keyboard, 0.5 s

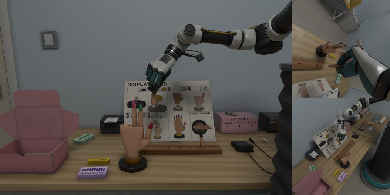R 32 125 844, -37 90 22, -49 1 -87, 7, tips 16 33 125, 24 54 125, 6 57 126, -10 40 63, -21 39 57. Base. Camera 387, 0 18 98, 100 2 0

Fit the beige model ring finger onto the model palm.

> a26 r2 s10 e26 x7
